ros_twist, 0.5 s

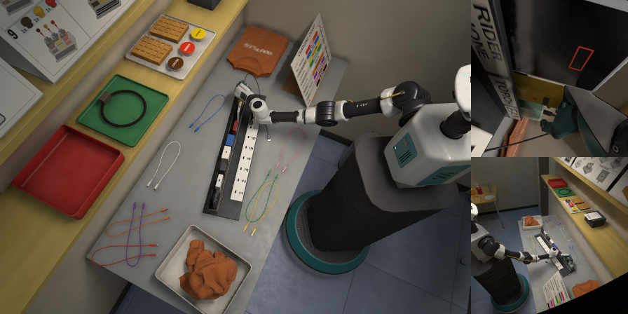R 543 -600 117, -26 -88 -40, 93 -33 13, 15, tips 15 26 124, 15 68 125, 6 43 73, -10 40 66, -21 39 58. Base. Camera 694 425 1352, -5 -45 -89, -100 8 2

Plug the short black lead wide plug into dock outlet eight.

twist: {linear: {x: 0.012, y: 0.035, z: 0.051}, angular: {x: -0.04, y: 0.00, z: -0.04}}
gripper: {position: 0.014}
thumb: {thumb_x: 0.000, thumb_y: 0.000, thumb_z: 0.000}
index: {index_x: 0.000, index_y: 0.000, index_z: 0.000}
middle: {middle_x: 0.000, middle_y: 0.000, middle_z: 0.000}
ring: {ring_x: 0.000, ring_y: 0.000, ring_z: 0.000}
little: {little_x: 0.000, little_y: -0.001, little_z: 0.002}
cmd_vel: {linear: {x: 0.000, y: 0.000}, angular: {z: 0.000}}
